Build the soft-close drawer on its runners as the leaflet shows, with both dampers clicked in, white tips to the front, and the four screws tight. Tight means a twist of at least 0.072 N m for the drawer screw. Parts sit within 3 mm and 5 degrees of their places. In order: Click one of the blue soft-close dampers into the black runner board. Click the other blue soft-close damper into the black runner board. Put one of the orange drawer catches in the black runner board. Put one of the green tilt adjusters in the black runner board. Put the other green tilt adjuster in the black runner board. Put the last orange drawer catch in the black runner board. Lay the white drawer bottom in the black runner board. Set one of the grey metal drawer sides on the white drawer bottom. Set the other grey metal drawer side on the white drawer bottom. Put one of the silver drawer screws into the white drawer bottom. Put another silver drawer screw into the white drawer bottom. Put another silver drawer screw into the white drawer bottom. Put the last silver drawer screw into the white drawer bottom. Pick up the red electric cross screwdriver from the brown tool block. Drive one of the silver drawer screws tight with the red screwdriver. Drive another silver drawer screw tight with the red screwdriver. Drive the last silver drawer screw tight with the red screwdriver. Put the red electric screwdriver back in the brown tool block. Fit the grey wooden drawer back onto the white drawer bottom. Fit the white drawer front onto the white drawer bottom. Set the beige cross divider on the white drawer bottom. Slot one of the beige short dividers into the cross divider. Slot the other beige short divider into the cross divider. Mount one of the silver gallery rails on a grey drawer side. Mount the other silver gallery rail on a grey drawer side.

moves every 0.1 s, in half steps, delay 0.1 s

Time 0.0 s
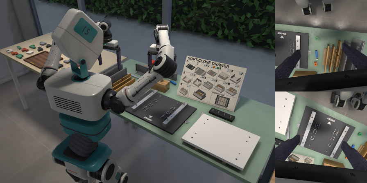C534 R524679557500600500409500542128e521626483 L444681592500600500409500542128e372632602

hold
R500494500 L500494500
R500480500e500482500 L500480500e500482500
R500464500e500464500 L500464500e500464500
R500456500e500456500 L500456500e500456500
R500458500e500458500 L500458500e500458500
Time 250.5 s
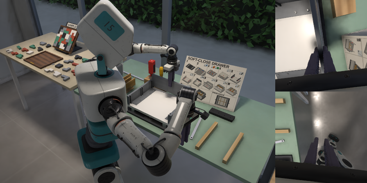C534 R541708448500600500425500434018e507663385 L545728602500600499563500578012e473665623

L501516498
L501512498
L501506498
hold
hold
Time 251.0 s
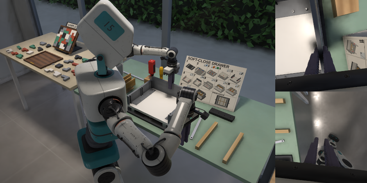C534 R541708448500600500425500434018e507663385 L545732602500600500563500578012e473668623

L501502498500500500514
L501500498500500500509
hold
hold
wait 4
L500482500
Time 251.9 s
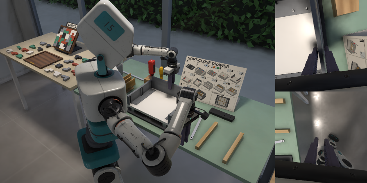C534 R541708448500600500425500434018e507663385 L545732601500600500563500577021e473668623

L500462500
L500448500e498472499
L496440502500500500533e498464499
L480436511500508500500
L458438524500516500500
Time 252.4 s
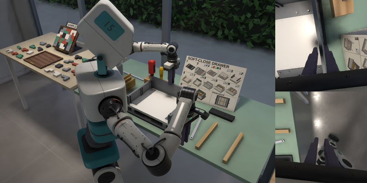C534 R541708448500600500425500434018e507663385 L545722602500600500563500577021e473662623

L434456538499524502500
L414478547499532502500
L408494550499534502500
L407500552501534503500
L405502551500536504500
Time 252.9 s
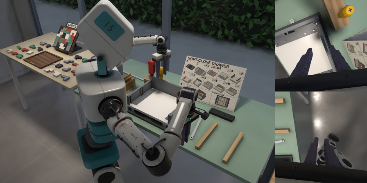C534 R541708448499600500425500434018e507663385 L526712612501600499580500560054e455660634

L405502551498536503500
L407502552499536502500e406504521
L407502552501536503500
L407500552500534504500
L407502552498534503500
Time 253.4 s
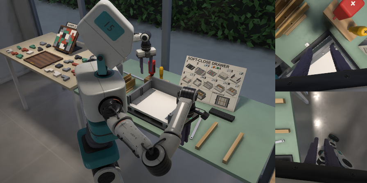C534 R541708448499600500425500434018e507663385 L500712626499600500596501529054e429662641

L407502552499536502500
L405502551501536503500
L407500552501534503500
L407500552501534503500
L407502552501536503500
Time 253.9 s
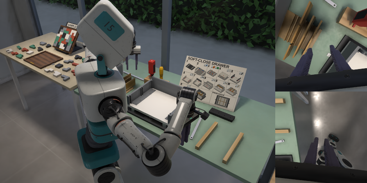C534 R541708448499600500425500434018e507663385 L474712640498600500600502496054e404666639

L407502552501536503500
L407502552501536503500
L407502552502536501500
L408502550502536501500
Re500500500 L409504551501534503500e445490463
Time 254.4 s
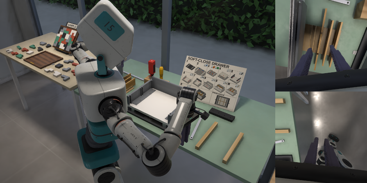C534 R541708448499600500425500434018e507663385 L448713655497600501593504463054e383669630

L413510549501532503500e451472462
L422514545502530501500e457464463
L447520531502522501500e471474474
L472522516502512501500e482486483
L489514507e494498494
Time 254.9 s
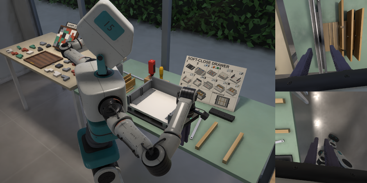C534 R541708447500600500425500434018e507663385 L427716666496600502579504439054e370663621

L496506502502502501500e500504500
hold
hold
hold
hold
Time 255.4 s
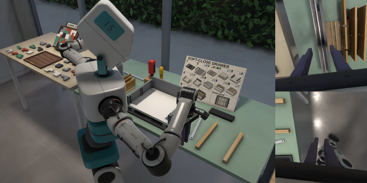C534 R541708448499600500425500434018e507663385 L425718667496600504577505437054e369663620

L499514497
L499530497498498499500
L499540497
L501546498
L500548500
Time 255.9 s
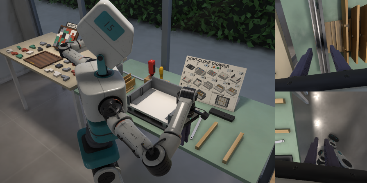C534 R541708448500600500425500434018e507663385 L425725667496600503578505437054e369663619

L500546500
L500546500
L500544500
L500538500
L500530500
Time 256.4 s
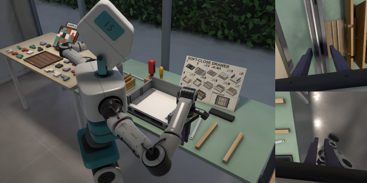C534 R541708448500600500425500434018e507663385 L425738667496600503578505437054e369663619

L500518500
hold
hold
L500498500500500500460
L500498500500500500460
L500500500500500500460
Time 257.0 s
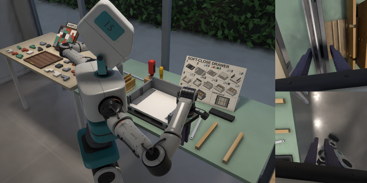C534 R541708448500600500425500434018e507663385 L425741667496600503578505437054e369663619

hold
L502500501500500500463
hold
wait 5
L501482498
L504460498
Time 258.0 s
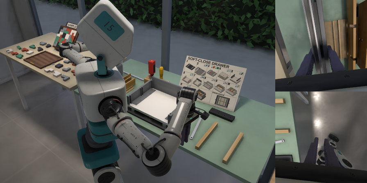C534 R541708448500600500425500434018e507663385 L425741667496600503578505437037e369663619

L509436489501494498500e494502494
L516424472501490498500e494504494
L531422451500482500500e498500499
L545434431500474500500e504498505
L553448418498470499500e510500511
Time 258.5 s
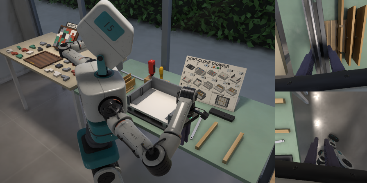C534 R541707448500600500425500434018e507663385 L430724659496600503585505447037e368663619

L556458412498470499500e519504518
L557462411498470499500e525506524
L557464411499468497500e532508528
L558464409498468499500
L560464410498470499500
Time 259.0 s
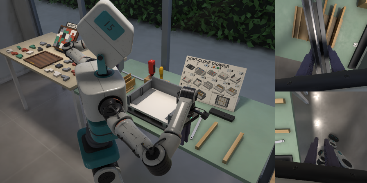C534 R541708448500600500425500434018e507663385 L446714635497600502597503476037e374664624

L560464410498470499500
L557464411498468499500
L557464411498468499500
L558464409498470499500
L560464410498470499500
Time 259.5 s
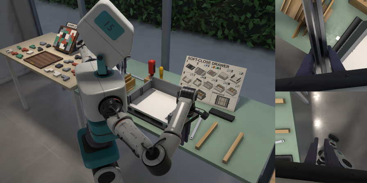C534 R541708448500600500425500434018e507663385 L461705611497600501600503508037e395665636

L560464410498470499500
L558462409497468498500e633480507
L558462409497468498500e618454493
L558462409499470497500e606434481
L558462409501470498500e596420471
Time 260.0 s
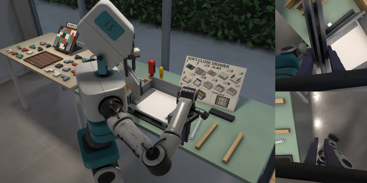C534 R541708448500600500425499434018e507663385 L477696587498600500592502538037e431661641

L560462410498468499500e586418460
L560464410498466499500e587430451
L560466410499468497500e587444442
L561474408499468497500e582450437
L556502412499470497500
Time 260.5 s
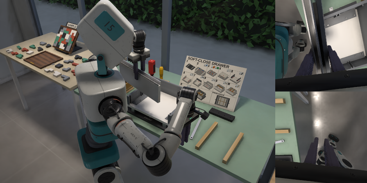C534 R541708448499600500425499434018e507663385 L493688563499600500576501565037e457642628

L549534425499474497500
L531564451498482499500
L517580475498490499500
L507568492
L502542497
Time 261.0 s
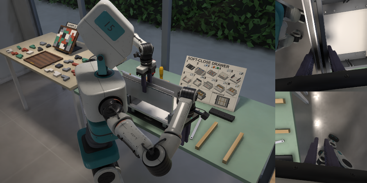C534 R541708448499600500425500434018e507663385 L502703549501600500563500578037e472641618

L501516498
hold
hold
L500496500
L500500500
L498504499
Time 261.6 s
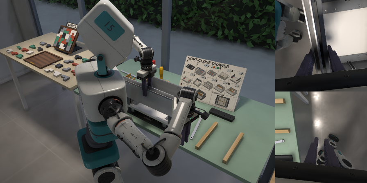C534 R541708448499600500425500434018e507663385 L502707549500600500563500578037e473645618

L498506499499500502500e499500502
L500506500e499500502
L500504500e499502502
L500506500e500502500
L500506500e500500500
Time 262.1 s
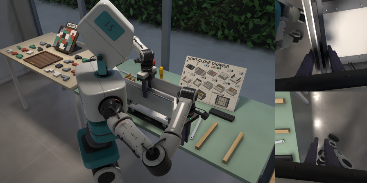C534 R541708448499600500425500434018e507663385 L502710549500600499563501578037e473646619

L498506499
L498506499
L500504500
L500504500
L500506500
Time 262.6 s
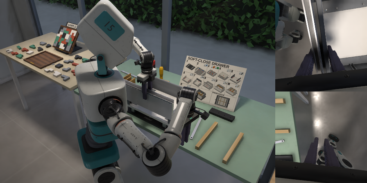C534 R541708448499600500425500434018e507663385 L502713549500600499563501578037e473647619

L498506499
L498506499
L498506499
L500504500
L500500500
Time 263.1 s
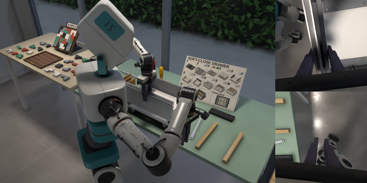C534 R541708448499600500425500434018e507663385 L502717549500600500563500578037e474648619

hold
hold
L500508500
L500520500
L498528499
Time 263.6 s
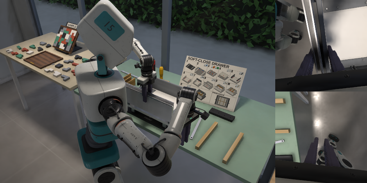C534 R541708448499600500425500434018e507663385 L502719549500600500563500578037e474649619

L498528499
L498530499
L500528500
L500524500
L498518499
